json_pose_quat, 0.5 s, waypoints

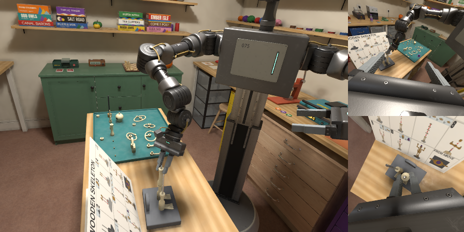R 623 -202 180, 47 -5 -88, -10 -100 0, 19. L 526 183 467, -13 -95 -28, -99 13 0, 110. Base. Camera 1179 77 726, -81 -36 -45, -44 89 8
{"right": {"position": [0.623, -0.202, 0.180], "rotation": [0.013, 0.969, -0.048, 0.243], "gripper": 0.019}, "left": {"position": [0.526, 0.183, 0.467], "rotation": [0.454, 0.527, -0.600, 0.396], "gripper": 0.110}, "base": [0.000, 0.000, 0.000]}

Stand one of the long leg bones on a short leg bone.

{"right": {"position": [0.623, -0.202, 0.177], "rotation": [0.011, 0.969, -0.045, 0.244], "gripper": 0.034}}
